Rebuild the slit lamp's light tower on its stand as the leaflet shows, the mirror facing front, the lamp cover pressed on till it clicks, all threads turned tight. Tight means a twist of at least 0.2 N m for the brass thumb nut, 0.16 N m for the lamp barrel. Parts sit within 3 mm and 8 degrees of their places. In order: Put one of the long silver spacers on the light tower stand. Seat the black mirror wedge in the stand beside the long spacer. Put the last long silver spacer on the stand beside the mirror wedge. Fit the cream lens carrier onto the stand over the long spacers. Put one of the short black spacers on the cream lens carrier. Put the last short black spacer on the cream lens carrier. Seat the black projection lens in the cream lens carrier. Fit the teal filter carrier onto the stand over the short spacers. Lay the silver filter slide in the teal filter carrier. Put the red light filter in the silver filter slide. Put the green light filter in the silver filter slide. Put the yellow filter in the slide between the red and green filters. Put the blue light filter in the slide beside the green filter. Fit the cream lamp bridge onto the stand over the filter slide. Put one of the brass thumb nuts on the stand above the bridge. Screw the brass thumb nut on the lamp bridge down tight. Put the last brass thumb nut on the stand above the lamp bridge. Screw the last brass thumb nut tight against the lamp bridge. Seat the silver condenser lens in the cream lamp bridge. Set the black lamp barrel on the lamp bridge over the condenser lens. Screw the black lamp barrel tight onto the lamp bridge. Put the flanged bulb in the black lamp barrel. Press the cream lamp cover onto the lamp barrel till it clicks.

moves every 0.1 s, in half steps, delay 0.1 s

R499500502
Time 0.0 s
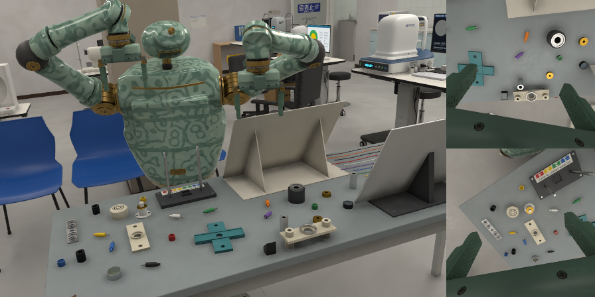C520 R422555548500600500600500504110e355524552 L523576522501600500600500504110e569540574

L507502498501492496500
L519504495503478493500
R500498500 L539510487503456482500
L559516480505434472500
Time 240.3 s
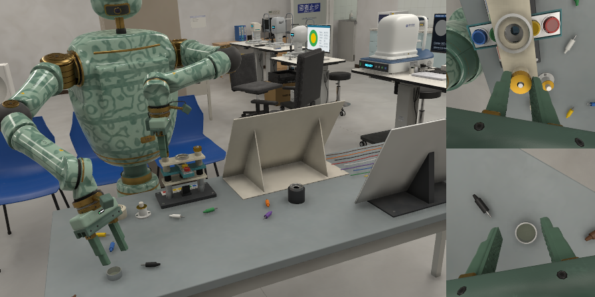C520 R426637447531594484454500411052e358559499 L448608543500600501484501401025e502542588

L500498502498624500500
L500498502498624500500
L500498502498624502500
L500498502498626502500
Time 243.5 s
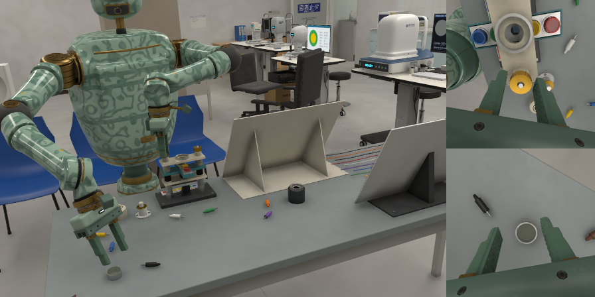C520 R426637447531594484454500411052e358559499 L448609543500600500507500400035e502541588

L498500502502376500500
L500500502502374500500
L500498500502374500500
L500498502500376500500
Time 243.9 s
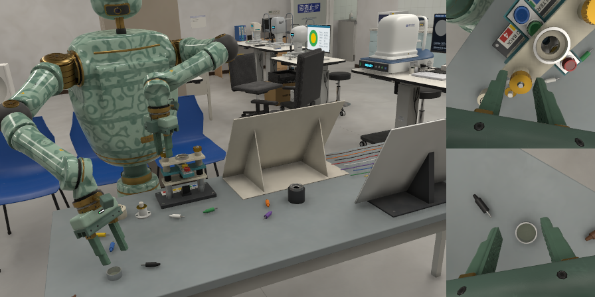C520 R426637447531594484454500411052e358559499 L448609543500600500583500444035e500533587

L500500502500376500500
L500500502502376500500
L500498500502376500500
L500498500500384500465
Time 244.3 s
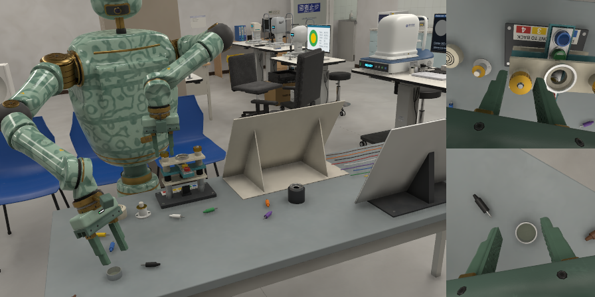C520 R426637447531594484454500411052e358559499 L447609543500600500595500530035e497523587

L500498502500426500500
L500498502500470500500
hold
L500498502500510500500
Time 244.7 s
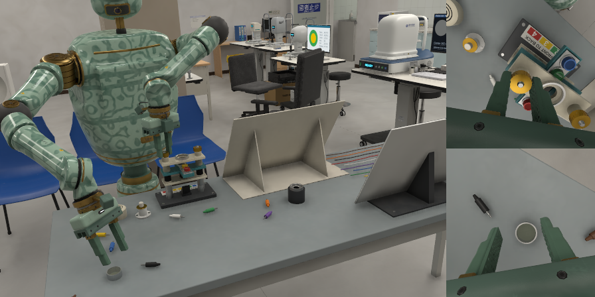C520 R426637447530594484454500411052e358559499 L448609542500600500573500569025e493518586

L500498502500552500500
L500498502500596500500
L500498502500620500500
L500498502500624502500
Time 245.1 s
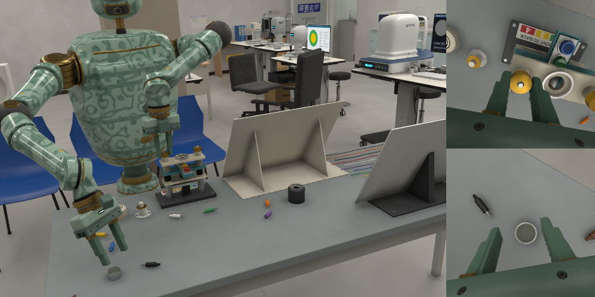C520 R426637447531594484454500411052e358559499 L447609542500600500596500529025e495521586

L500498502500624502500
L500498502500624502500
L500498502500626502500
L500498502498626502500
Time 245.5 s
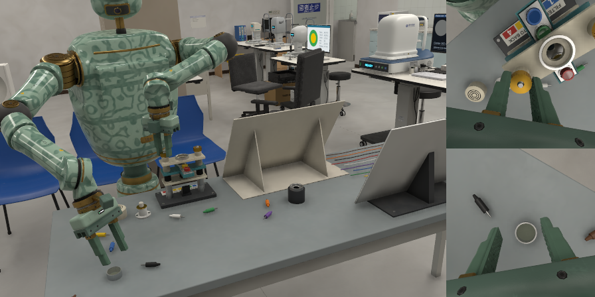C520 R426637447531594484454500411052e358559499 L447609543500600500582500443025e500531587

L500498502498624502500
L500498502500624500500
L500498502500626500500
L500498502498626500500
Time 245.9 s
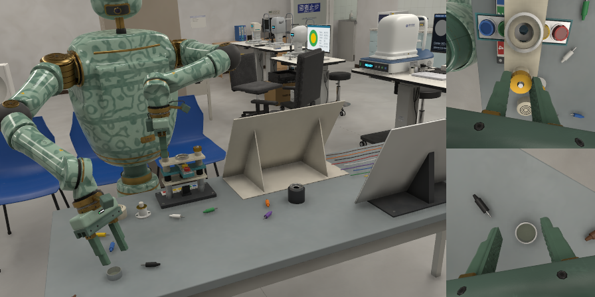C520 R426637447531594484454500411052e358559499 L447609543500600501507501400025e502540588

L500498502498624502500
L500498502498624502500
L500498502498624500500
L500498500498626500500
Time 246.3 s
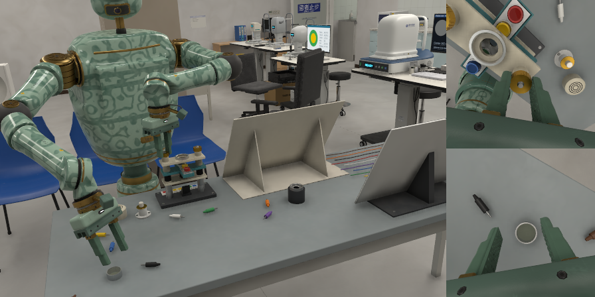C520 R426637447531594484454500411052e358559499 L447609543500600500426500433025e503548589

L500498500498626500500
L500498500500626502500
L500498500500624502500e494544507
L500498500498624502500
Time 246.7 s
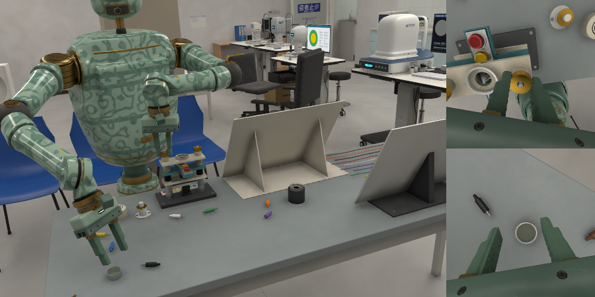C520 R426637447531594484454500411052e358559499 L447609543500600501401500516025e502555590

L500498500498624502500
L500498500498616502500
L500498500500576500500
L500498500500530500500
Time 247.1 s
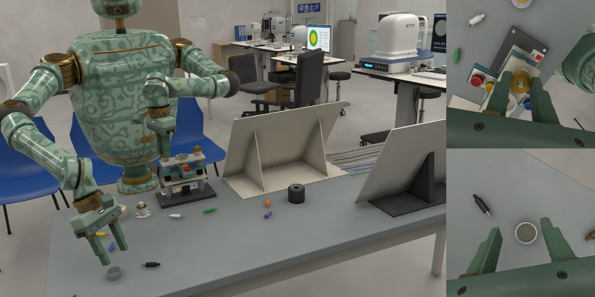C520 R426637447531594484454500411052e358559499 L447609543500600500446500584025e500563591

hold
hold
L500498500500500500510
hold
hold
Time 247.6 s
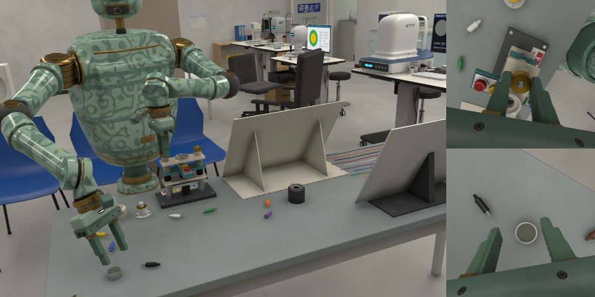C520 R426637447531594484454500411052e358559499 L448609543500600500451500587035e500564591

hold
L500500502500492500500
L500500502500452500500
L500500502500410500500e507478497
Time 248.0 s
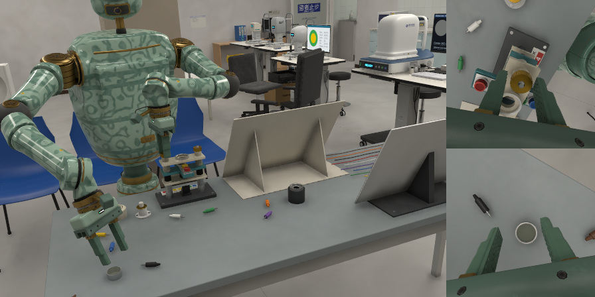C520 R426637447531594484454500411052e358559499 L448609543500600500450500586035e500564591

L500498502500388500500
L500498502500384500500
L500498502500384500500
L500500502500384500500
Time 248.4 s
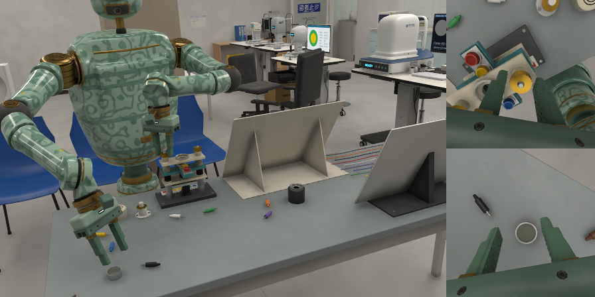C520 R426637447531594484454500411052e358559499 L447609543500600500405500531035e502558590

L500500500502384500500
L500498500502384500500e503472497
L498498502500384500500
L498498502500384500500
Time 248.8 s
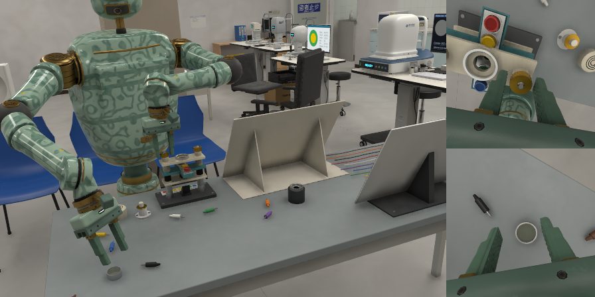C520 R426637447531594484454500411052e358559499 L448609543500600500413500451035e503551589

L500498502500384500500
L500498500502384500500
L500500502502384500500
L500500500502384500500
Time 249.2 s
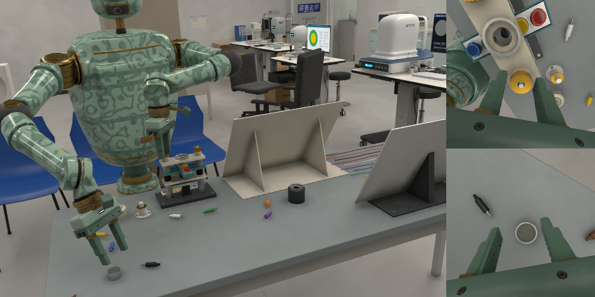C520 R426637447531594484454500411052e358559499 L447609543500600500479500402035e503543588

L500498502500384500500
L500498502500384500500
L500498502502384500500
L500498502502384500500
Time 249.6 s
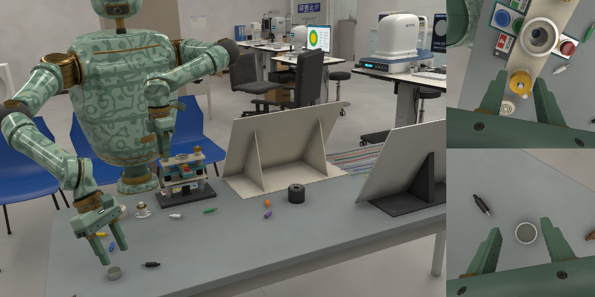C520 R426637447531594484454500411052e358559499 L447609543500600500566500425035e501533587

L500498500500384500500
L500500502500384500500
L500500502500384500500
L500498500502384500500
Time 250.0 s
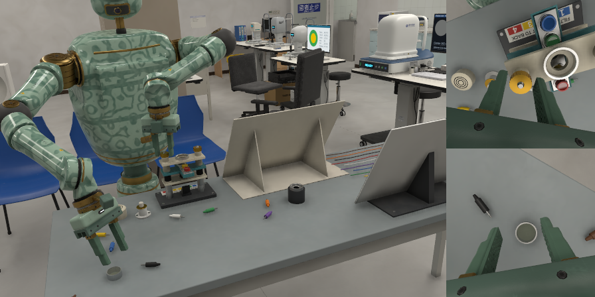C520 R426637447531594484454500411052e358559499 L447609543500600500599500489035e498527587

L500498500502384500500
L500498500500384500500
L500498502500384500500
L500498502500392500500
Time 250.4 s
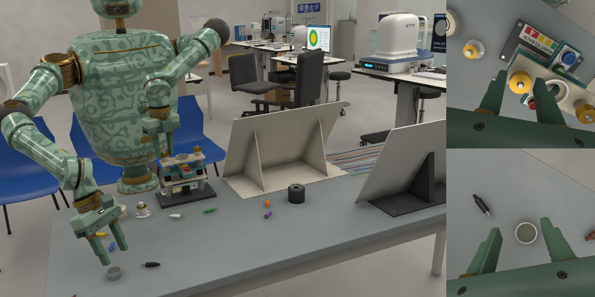C520 R426637447531594484454500411052e358559499 L447609543500600500574500567035e493518586

L500498502500430500500
hold
L500500500500496500500
hold
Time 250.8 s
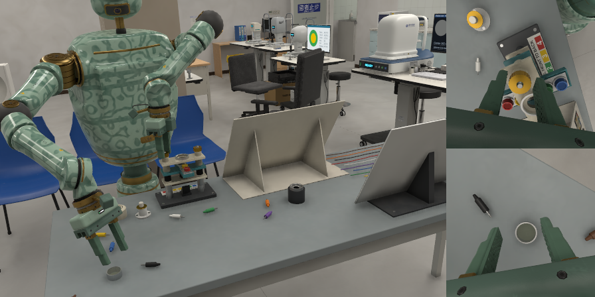C520 R426637447531594484454500411052e358559499 L447609543500600500531500595035e489513586

L500500502500502500465
L500498502
L500498502500500500500
L500498502
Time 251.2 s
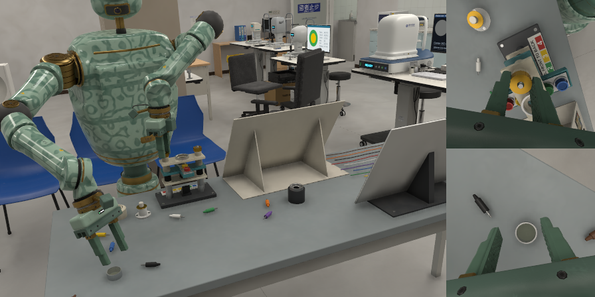C520 R426637447531594484454500411052e358559499 L447609543500600500532500595026e489513586

L500498502500508500500
L500498502500546500500
L500498502500588500500
L500498502500612500500
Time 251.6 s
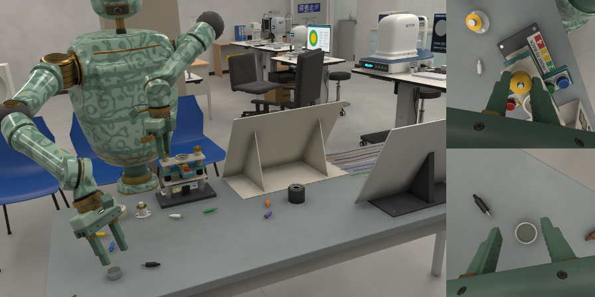C520 R426637447531594484454500411052e358559499 L447609543500600500543500590026e490514586

L500498502500616500500
L500498502500616502500
L500498502500616502500
L500498502500616502500
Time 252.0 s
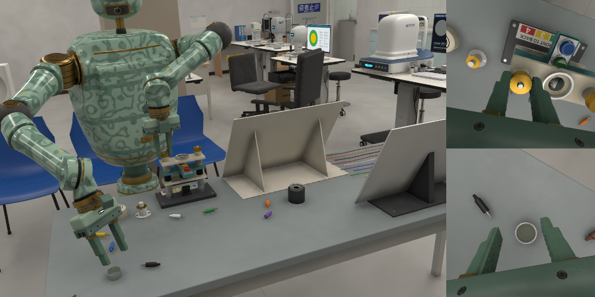C520 R426637447531594484454500411052e358559499 L447609543500600500595500530026e496523586

L500498502500616502500
L500498502500616502500
L500498502500616502500
L500498502500614502500
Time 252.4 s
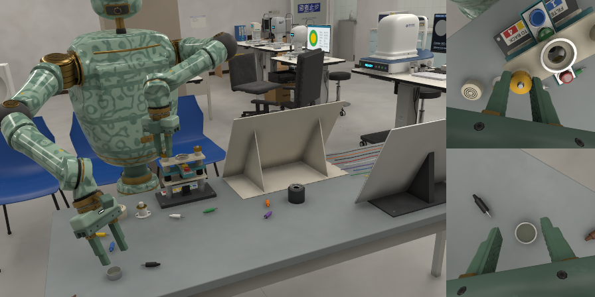C520 R426637447531594484454500411052e358559499 L447609543500600500586500449026e500532587

L500498502500614502500
L500498502500616502500
L500498502498616502500
L500498502498616502500
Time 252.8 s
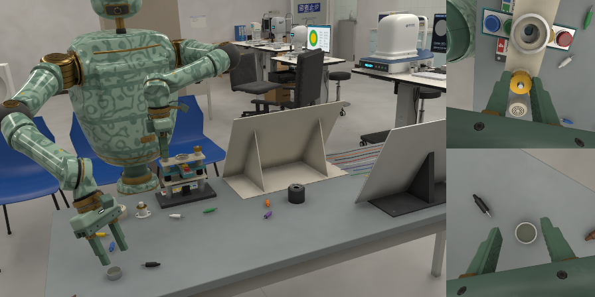C520 R426637447531594484454500411052e358559499 L447609543500600501521500402026e502540588

L500498502498616500500
L500498502498616500500
L500498502498616500500
L500498500498616502500
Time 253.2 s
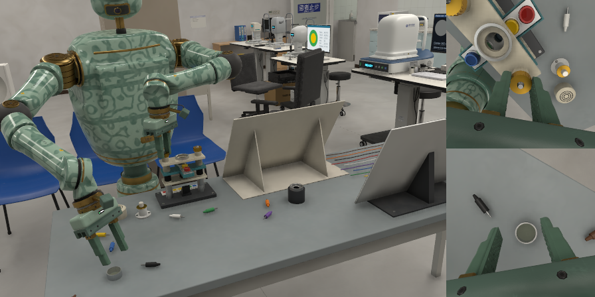C520 R426637447531594484454500411052e358559499 L447609543500600501441501419026e503548589

L500498500500616502500
L500498500498616502500
L500498500498616502500
L500498500498616502500e494540507
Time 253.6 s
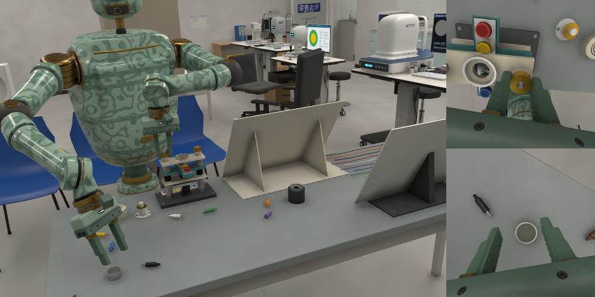C520 R426637447531594484454500411052e358559499 L447609543500600501401500489026e502555590

L500498500498616502500
L500498500498616502500
L500498500498608500500
L500498500500570500500
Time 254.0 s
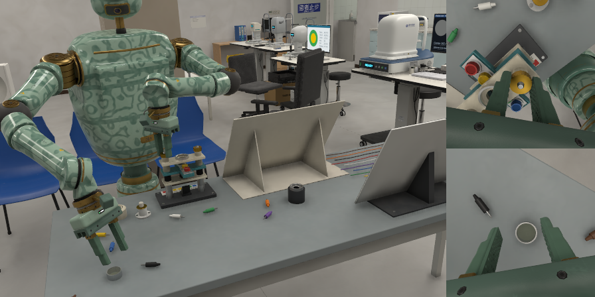C520 R426637447531594484454500411052e358559499 L447609543500600500425500566026e501562591

L500498500500528500500
hold
hold
L500498500500542500500e493518503
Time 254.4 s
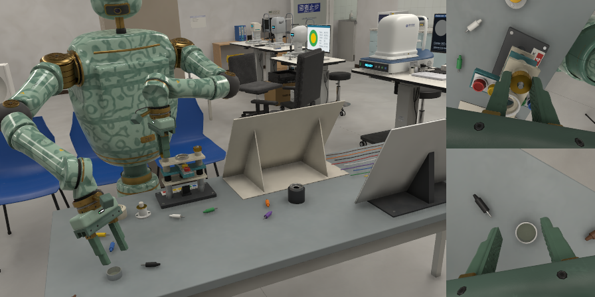C520 R426637447531594484454500411052e358559499 L447609543500600500449500586025e500564591

L500498500500578500500
L500498500500564500500
hold
hold
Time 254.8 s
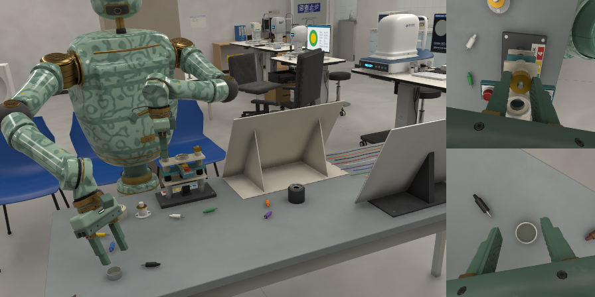C520 R426637447531594484454500411052e358559499 L447609543500600500482500598025e499568592

hold
R494518501 L500498500498502500510
R489538502
R489548502 L498500502500502500500
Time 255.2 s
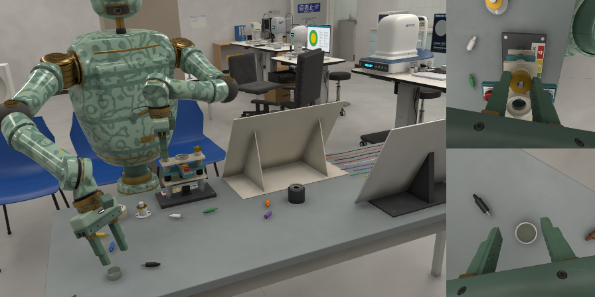C520 R425638447531594484454500411052e358560499 L448609543500600500484500599035e499568592

R492542500 L498498502
R496532501 L500486502
R498520502500500500460 L500472502
R500508500500500500460 L500466502
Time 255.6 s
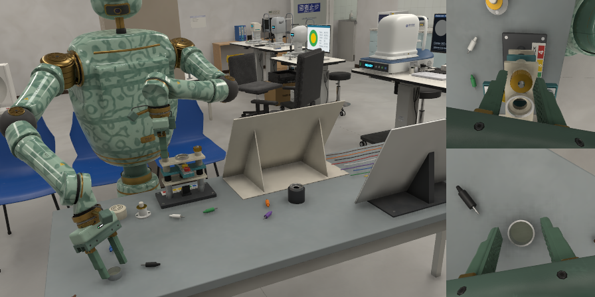C520 R424647447530594484454500411052e360565501 L448608543500600500485500599035e499567591

R500502500500500500460 L500466502
L500478502
hold
hold
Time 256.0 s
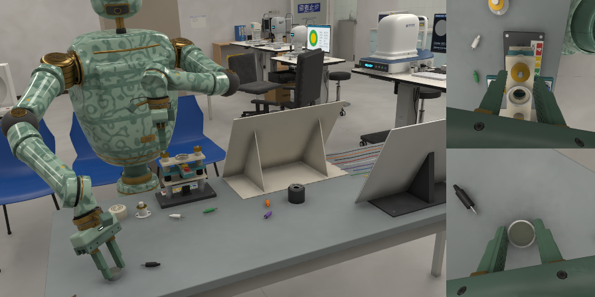C520 R424648447531594485454501411034e361565501 L447602543500600500485500599035e500562590

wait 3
R500490502 L500492500
R500478502 L500486500
R500456500 L498482500
R500444502 L498484502
